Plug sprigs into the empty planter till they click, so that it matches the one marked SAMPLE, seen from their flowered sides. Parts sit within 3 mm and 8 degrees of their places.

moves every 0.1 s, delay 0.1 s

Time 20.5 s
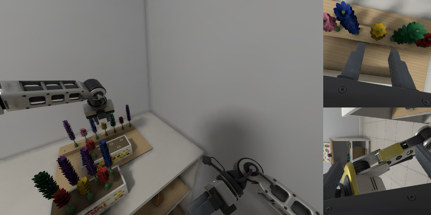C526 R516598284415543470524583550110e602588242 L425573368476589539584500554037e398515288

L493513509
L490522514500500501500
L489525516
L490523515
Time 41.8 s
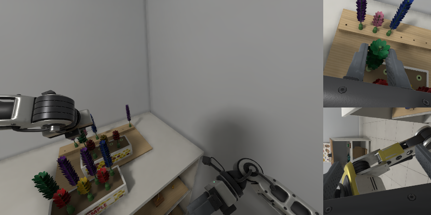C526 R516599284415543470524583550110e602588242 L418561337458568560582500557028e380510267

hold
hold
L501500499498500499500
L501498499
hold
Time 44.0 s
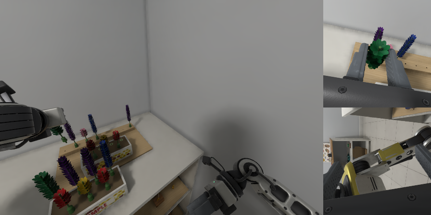C526 R516599284415543470524583550110e602588242 L406547330449546573582500557028e372516253

L523509513494500496500
L527510514488501493500
L524516510485502492500
L517524506486502493500
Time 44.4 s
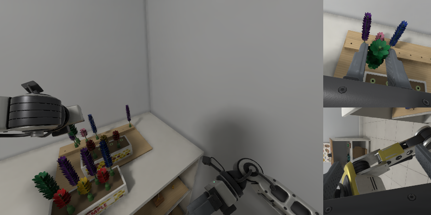C526 R516599284415543470524583550110e602588242 L417552334454560566583502556028e379509264

L508525503492501495500
L503519501
L500510500
L500503500500500500500
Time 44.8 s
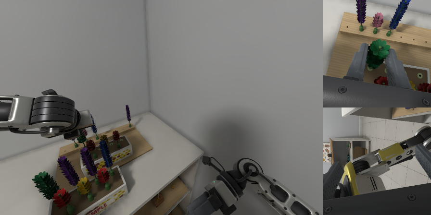C526 R516599284415543470524583550110e602588242 L419560335457566562583503555028e381510267

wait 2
L500500500
L500501499
L500503499
L500505499
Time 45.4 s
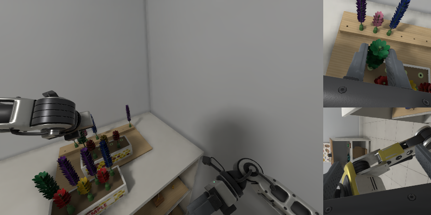C526 R516599284415543470524583550110e602588242 L419561335457566561583503555028e380511267

L500506500
L500506500
L500506500
L500506500
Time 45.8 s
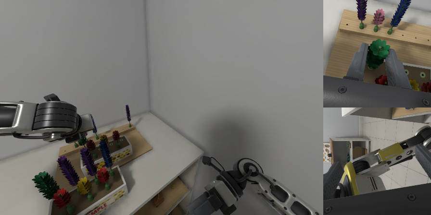C526 R516599284415543470524583550110e602588242 L419563335457566561583503555028e380512268

L500506500e501498501
L500506500
L500505500
L500507500
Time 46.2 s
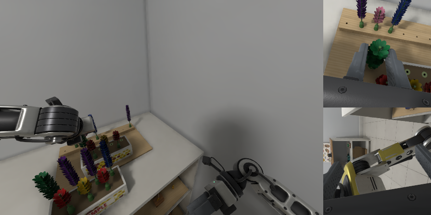C526 R516599284415543470524583550110e602588242 L419565335457566562583503555028e381511268

L500501501500500500500
hold
L499501500499500499500
hold
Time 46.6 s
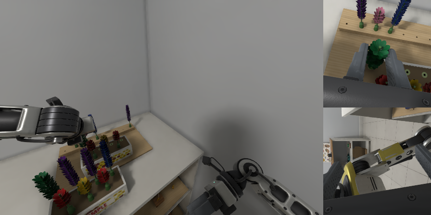C526 R516599284415543470524583550110e602588242 L419565335457566562583503555028e381511268

hold
L500501500
hold
L500500500
L500499500
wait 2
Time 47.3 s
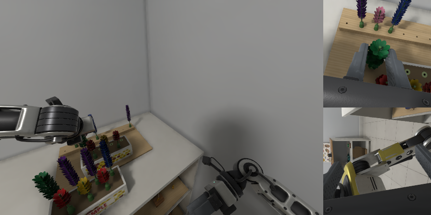C526 R516599284415543470524583550110e602588242 L419565335457566561583503555028e381511268

L500499500
hold
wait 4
L500502500
L500504500
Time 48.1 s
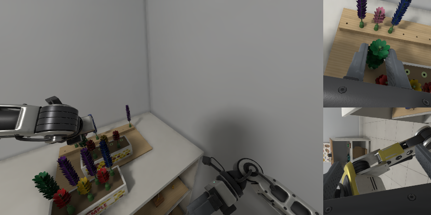C526 R516599284415543470524583550110e602588242 L419565335457566561583503556028e381511268

L500506500
L500508500
L499510500
L499512500
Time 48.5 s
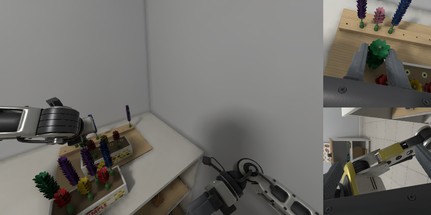C526 R516599284415543470524583550110e602588242 L419565335456565562583503556028e381512269

L500515500
L499501501499500500500
L499500500498500499500
hold
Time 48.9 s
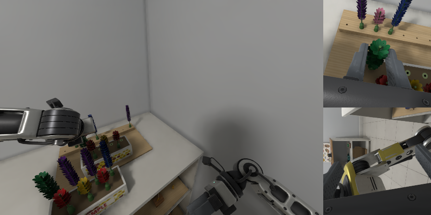C526 R516599284415543470524583550110e602588241 L419565335456565562583503556028e381512268

L500500500500500499500
hold
hold
L500499500499500499500
L500498500
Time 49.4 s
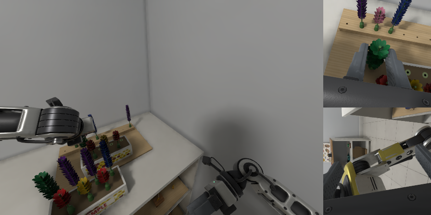C526 R516599284415543470524583550110e602588242 L419565335456566561583503555028e381512268

hold
hold
hold
L500500500500500500500
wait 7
L500500500500500500512
hold
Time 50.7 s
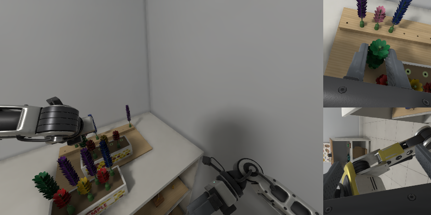C526 R516599284415543470524583550110e602588242 L419565335457567561583504555028e381512268

hold
hold
L499498501
L496487505501500499500
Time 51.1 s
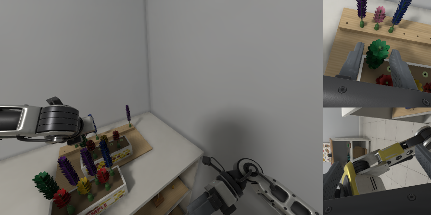C526 R516599284415543470524583550110e602588242 L419565335457566561583504555040e381512268

L493476513
L493471525500499499500
L495473537499499498496
L498485547498499497500e517489519
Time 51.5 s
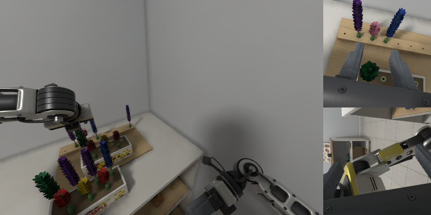C526 R516599284415543470524583550110e602588242 L416554345458567561583502556036e382509269

L498498548498499496500
L496508538499499497500
L494512524
L495509512
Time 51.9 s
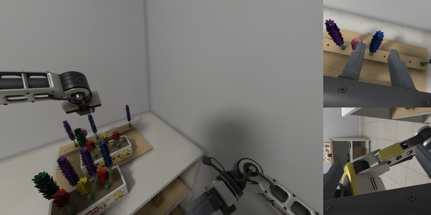C526 R516599284415543470524583550110e602588242 L415555361459570558582500558036e389508277

L498504504500500500500
hold
hold
L496510506
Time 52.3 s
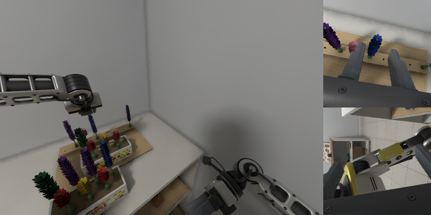C526 R516599284415543470524583550110e602588242 L415556362459571558582500558036e389509277

L491520513
L488526516
L489524515
L491519512
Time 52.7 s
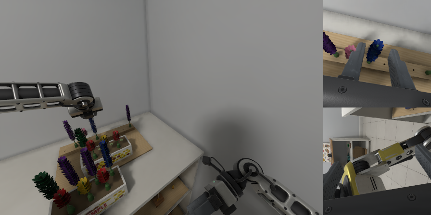C526 R516599284415543470524583550110e602588242 L410566369459571558582500558036e390514280

L494514508
L497507504
L499502501
hold
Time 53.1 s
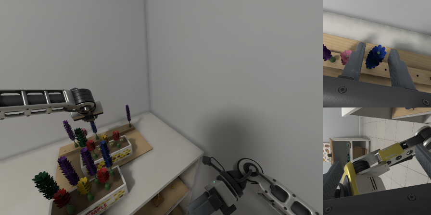C526 R516599284415543470524583550110e602588242 L409570371459570558582500558036e390515281

L500500500499500500464
hold
L500500500
hold
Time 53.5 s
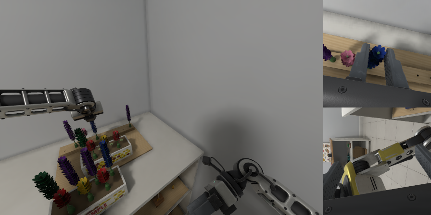C526 R516599284415543470524583550110e602588242 L409570371459571558582500558023e390515282

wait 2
L500494500e500494498
L500487500
L501480500
L502476499
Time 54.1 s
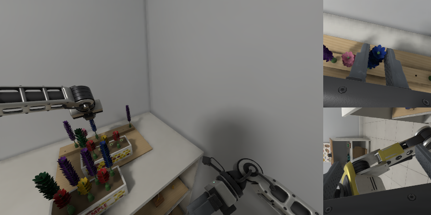C526 R516599284415543470524583550110e602588242 L409565371459571558582500558023e390513281

L511469496
L524465492
L538476488e514483505
L547490485500500500500e518486509
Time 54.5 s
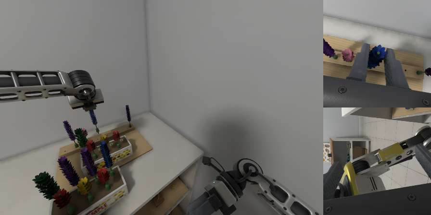C526 R516599284415543470524583550110e602588242 L418553367460571558582500557023e394507281

L551499484e521490513
L551500484e524490514
L548501485
L542501486
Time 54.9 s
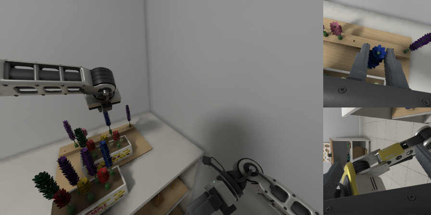C526 R516599284415543470524583550110e602588242 L439552360459571558582500557023e404503287

L529505490
L516507495
L506506498
hold
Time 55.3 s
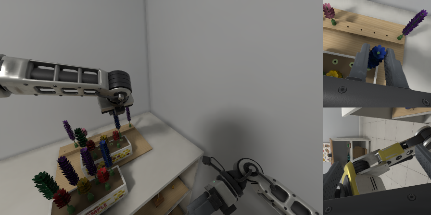C526 R516599284415543470524583550110e602588242 L448554357460571558582500558023e409502289

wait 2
L500501501
hold
L500503500
L500505500
